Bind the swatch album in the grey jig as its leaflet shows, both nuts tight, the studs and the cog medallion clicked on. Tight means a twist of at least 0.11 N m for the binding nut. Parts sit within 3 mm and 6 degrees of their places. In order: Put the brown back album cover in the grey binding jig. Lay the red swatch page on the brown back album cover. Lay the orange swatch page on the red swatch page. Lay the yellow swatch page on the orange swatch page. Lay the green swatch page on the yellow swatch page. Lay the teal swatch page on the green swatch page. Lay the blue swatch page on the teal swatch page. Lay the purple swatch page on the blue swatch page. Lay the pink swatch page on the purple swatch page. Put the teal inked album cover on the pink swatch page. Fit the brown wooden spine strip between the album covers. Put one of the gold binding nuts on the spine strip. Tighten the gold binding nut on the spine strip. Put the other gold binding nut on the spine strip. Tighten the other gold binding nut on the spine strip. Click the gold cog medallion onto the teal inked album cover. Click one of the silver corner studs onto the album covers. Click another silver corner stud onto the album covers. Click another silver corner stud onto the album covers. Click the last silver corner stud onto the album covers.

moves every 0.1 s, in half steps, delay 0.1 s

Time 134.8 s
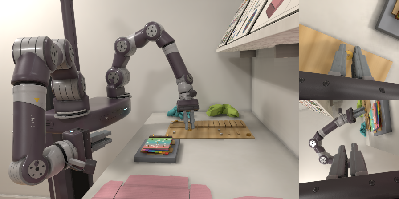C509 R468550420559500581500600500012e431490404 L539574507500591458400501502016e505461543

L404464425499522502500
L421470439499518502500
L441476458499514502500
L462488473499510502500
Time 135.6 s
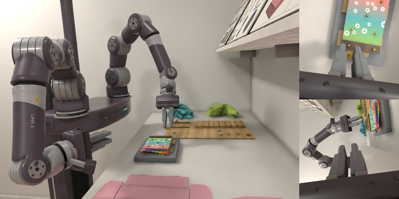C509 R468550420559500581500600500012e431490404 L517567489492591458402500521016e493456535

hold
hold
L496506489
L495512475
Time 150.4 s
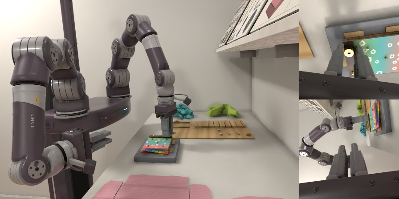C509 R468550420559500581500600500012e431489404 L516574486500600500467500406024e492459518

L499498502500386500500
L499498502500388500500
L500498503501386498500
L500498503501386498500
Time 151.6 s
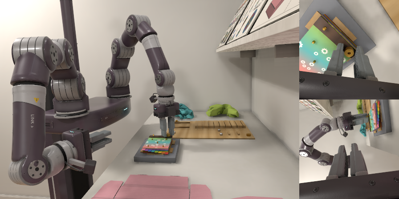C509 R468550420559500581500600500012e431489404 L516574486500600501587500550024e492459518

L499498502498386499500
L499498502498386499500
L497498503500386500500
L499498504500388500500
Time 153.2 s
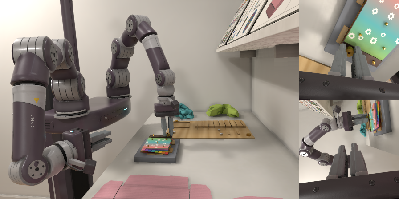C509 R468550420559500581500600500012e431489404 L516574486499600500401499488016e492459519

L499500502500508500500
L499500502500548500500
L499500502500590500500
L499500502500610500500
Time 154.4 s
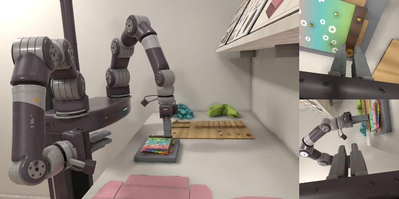C509 R468550420559500581500600500012e431490404 L516574486500600500524500597016e492460519

L499500502500614500500
L499500502500612500500
L499500502500612500500
L499500502500614500500
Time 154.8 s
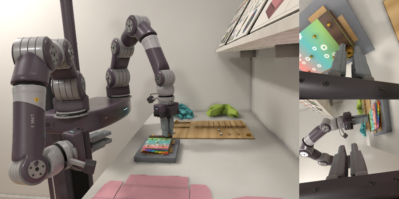C509 R468550420559500581500600500012e431490404 L516574486500600500593500537016e492460519

L499500502500614500500
L499500502500614500500
L499500502499614502500
L499500502499612502500
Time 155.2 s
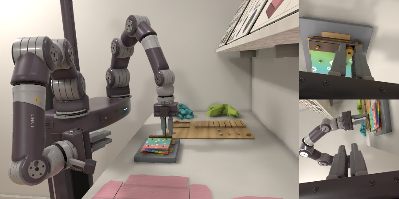C509 R468550420559500581500600500012e431490404 L516574486501600500594499465016e491460519

L499500502500614500500
L499500502500614500500
L499500502500616500500
L499500502500616500500
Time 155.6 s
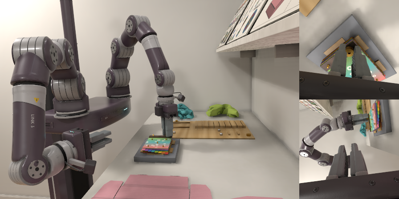C509 R468550420559500581500600500012e431490404 L516574486500600500526500403016e491460519

L499498502499614502500
L499498502499612502500
L499500502500606500500
L499500502500566500500
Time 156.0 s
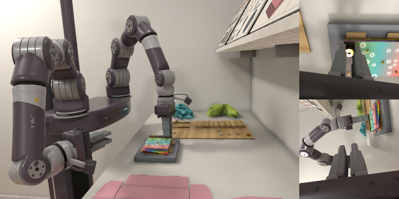C509 R468550420559500581500600500012e431489404 L516574486500600500446500416016e491460519

L499498502500524500500
hold
hold
L499498502500500500515
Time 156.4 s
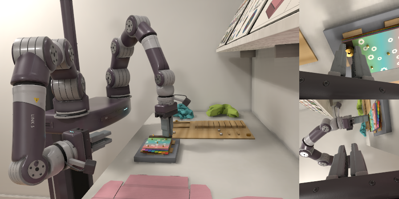C509 R468550420559500581500600500012e431489404 L516574486500600500438500422016e491460519

L499498502500500500508
hold
L500500503
L500500503500474500500
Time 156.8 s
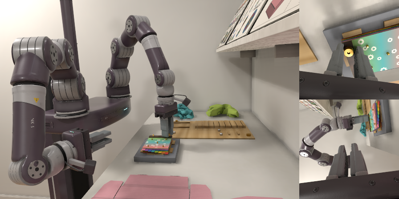C509 R468550420559500581500600500012e431489404 L516574486500600500437500422024e491460519

L500498503500430500500
L497498503498398499500
L497498503498388499500
L499498502500388500500
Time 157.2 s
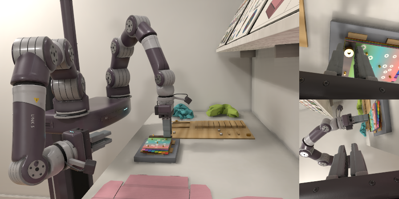C509 R468550420559500581500600500012e431489404 L516574486500600500488500401024e491460519

L500500503500388500500
L500500503501386498500
L499498502501386498500
L499498502500386500500
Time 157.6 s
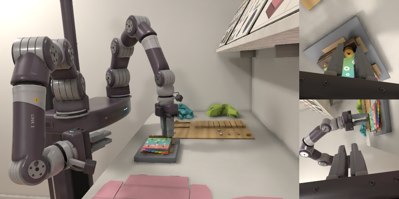C509 R468550420559500581500600500012e431489404 L516574486501600500566500425024e491460519

L497498503500388500500
L499498504500388500500
L500498503500386500500
L499500502500386500500
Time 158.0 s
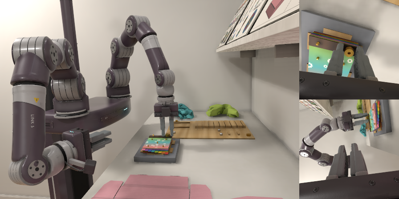C509 R468550420559500581500600500012e431489404 L516574486500600500600500499024e491460519

L499500502500386500500
L499498502500386500500
L499498502501386498500
L499498502501386498500
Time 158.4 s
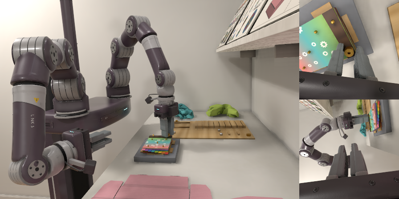C509 R468550420559500581500600500012e431489404 L516574486500600501558500581024e491460519

L499498502498388499500
L500498503498386499500
L499498504500386500500
L497500503500386500500
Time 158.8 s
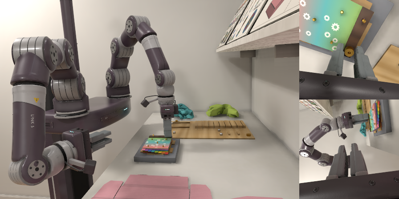C509 R468550420559500581500600500012e431489404 L516574486500600500489500599024e491460519

L499500502500386500500
L499498502500388500500
L500498503500386497500
L500498503500386497500
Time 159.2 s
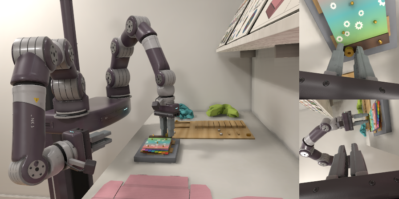C509 R468550420559500581500600500012e431489404 L516574486499600500418499557024e492460519

L499498502500386500500
L499498502500412500500
L499498502500456500500
L499498502500488500476
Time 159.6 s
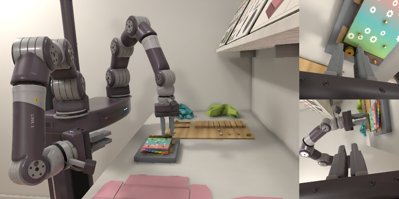C509 R468550420559500581500600500012e431489404 L516574486500600500400500491024e491460519

hold
hold
hold
L499500504498526499500
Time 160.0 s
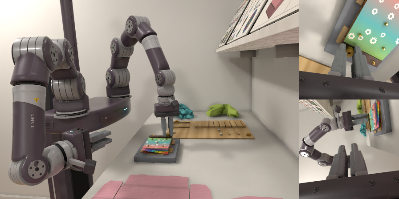C509 R468550420559500581500600500012e431489404 L516574486499600500401499489016e491460519

L499500504498572499500
L499500504500604500500
L499500502502614501500
L499500502500612500500
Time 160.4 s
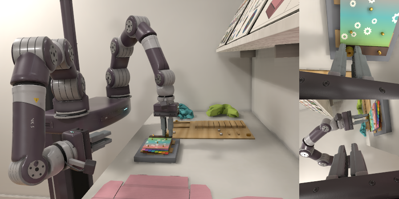C509 R468550420559500581500600500012e431489404 L516574486500600500415500552016e491460519

L499500502499614502500
L500500503499612502500
L500500503500612500500
L500500503500614500500
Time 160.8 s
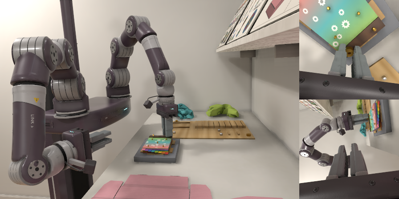C509 R468550420559500581500600500012e431489404 L516574486500600500482500598016e491460519

L499500502500614500500
L499500502500616500500
L499500502500616500500
L499500502500614500500
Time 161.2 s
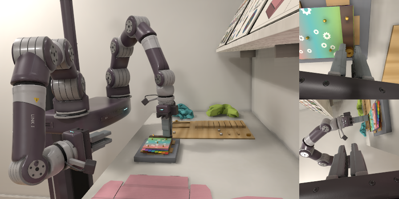C509 R468550420559500581500600500012e431489404 L516574486500600500553500585016e491460519

L499500502500614500500
L499500502500614500500
L499500502502616501500
L499500502502616501500
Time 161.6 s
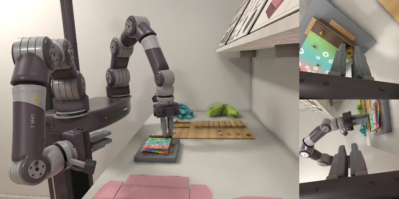C509 R468550420559500581500600500012e431490404 L516574486500600500600500506016e491460519

L499500502499614502500
L499500502499612502500
L499500502500614500500
L499500502500616500500
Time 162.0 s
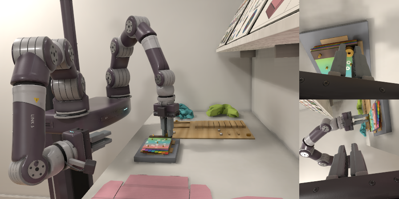C509 R468550420559500581500600500012e431489404 L516574486500600500578500437016e491460519

L499500502499614502500
L499500502499614502500
L499500502500614500500
L499500502500612500500
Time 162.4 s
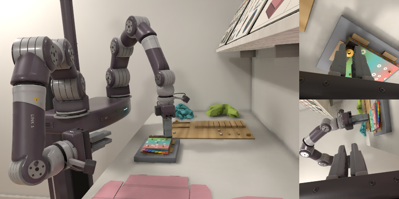C509 R468550420559500581500600500012e431489404 L516574486500600500503500400016e491460519

L499500502499614502500
L499500502499588502500
L499500502500544500500
hold
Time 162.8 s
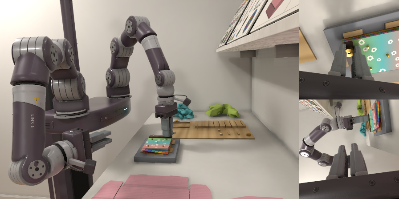C509 R468550420559500581500600500012e431489404 L516574486500600500437500422016e491460519

hold
L500500503500498500515
L500500503500498500508
L499498502
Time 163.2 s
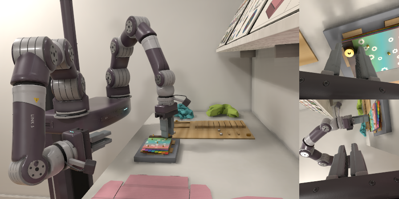C509 R468550420559500581500600500012e431489404 L516574486500600500437500423031e491461519

hold
L499498502498492499500
L500498503498454499500
L500498503500412500500
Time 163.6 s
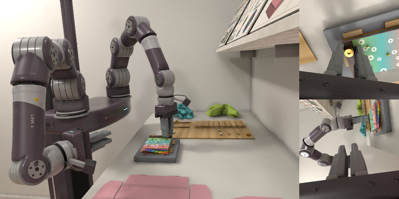C509 R468550420559500581500600500012e431489404 L516574486500600500442500418024e491460519

L499498502500390500500
L499498502500386500500
L497498503500386500500
L499500504500386500500
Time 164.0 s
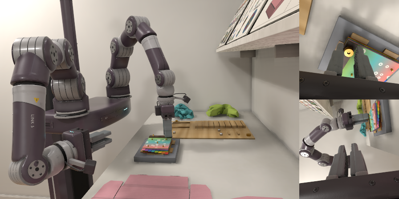C509 R468550420559500581500600500012e431489404 L516574486500600500529500404024e491460519

L500500503501388498500
L499498502501388498500
L499498502500386500500
L499498502500388500500
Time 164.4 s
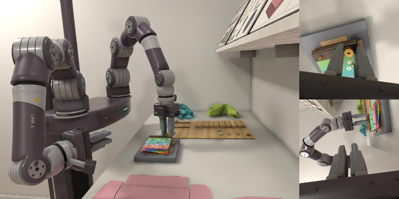C509 R468550420559500581500600500012e431489404 L516574486500600500586500448024e491460519

L500500503500386500500
L499500502500386500500
L497498503501384498500
L497498503501388498500
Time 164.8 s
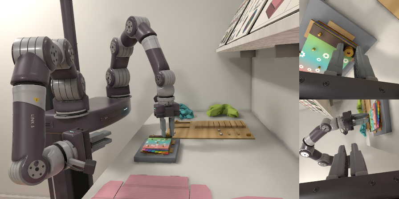C509 R468550420559500581500600500012e431489404 L516574486500600500592500540024e491461519

L499498502500386500500
L500498503500388500500
L500498503500386500500
L499500502498388499500
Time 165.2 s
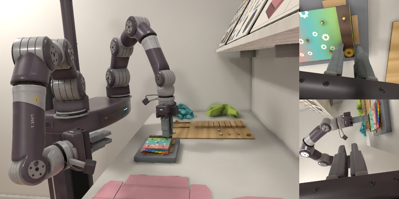C509 R468550420559500581500600500012e431489404 L516574486500600501531500595024e491461519

L499498502498386499500
L497498503500386500500
L499498502500386500500
L499500502501388498500
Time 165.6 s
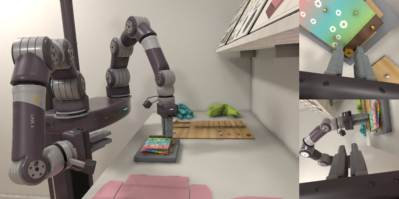C509 R468550420559500581500600500012e431489404 L516574486499600500450500586024e491461519

L500498503501386498500
L500498503500386500500
L499498502498386499500
L499498502500396497500
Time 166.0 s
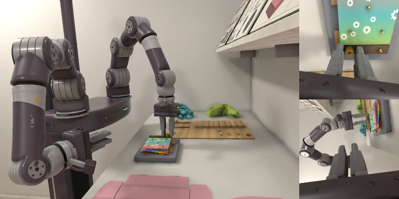C509 R468550420559500581500600500012e431489404 L516574486499600500402499519024e491461519

L499498502501434498500
L499498502500474500476
hold
hold
